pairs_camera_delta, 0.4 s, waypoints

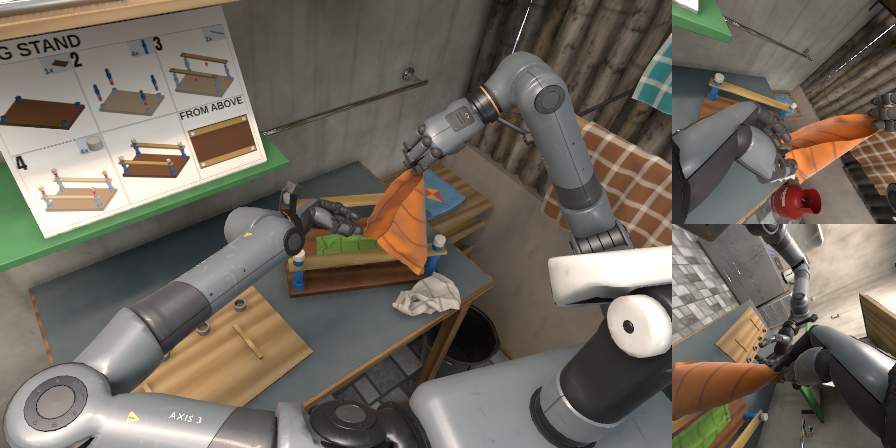R 154 -107 815, -40 42 81, -77 32 -55, 0, tips 14 47 123, 24 53 125, 6 54 127, -13 48 121. L 33 1 857, 92 26 29, 16 43 -89, 26, tips 16 -25 124, 25 -68 125, 6 -68 125, -15 -69 121. Base. Camera 1730, 7 -70 -71

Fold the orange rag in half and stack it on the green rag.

R: position x=+1 y=+0 z=-1 rotation rx=+0.1 ry=+0.0 rz=+0.0 thumb thumb_x=+7 thumb_y=+30 thumb_z=-15 index index_x=-1 index_y=-20 index_z=-9 middle middle_x=+0 middle_y=-14 middle_z=-8 ring ring_x=+0 ring_y=+1 ring_z=+0 | L: position x=+0 y=+1 z=+0 rotation rx=-0.3 ry=+0.3 rz=-0.4 grip=-1 thumb thumb_x=+0 thumb_y=+0 thumb_z=+1 index index_x=+0 index_y=+0 index_z=+0 middle middle_x=+0 middle_y=+1 middle_z=+0 ring ring_x=+0 ring_y=+0 ring_z=+0 | base forward=+0 left=+0 turn_left=+0.0
